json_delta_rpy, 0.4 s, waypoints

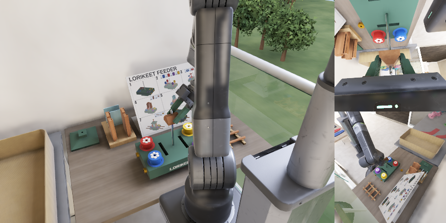R 350 -25 224, -1 72 -69, -100 0 1, 44. Base. Camera -294 258 738, 76 -31 -57, -41 -91 -6

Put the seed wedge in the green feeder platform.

{"arm": {"position": {"x": -0.7, "y": -0.3, "z": -76.2}, "rotation": {"roll": -0.2, "pitch": 0.0, "yaw": 0.0}, "grip": 0.30}, "base": {"forward": -0.1, "left": 0.1, "turn_left": 0.0}}
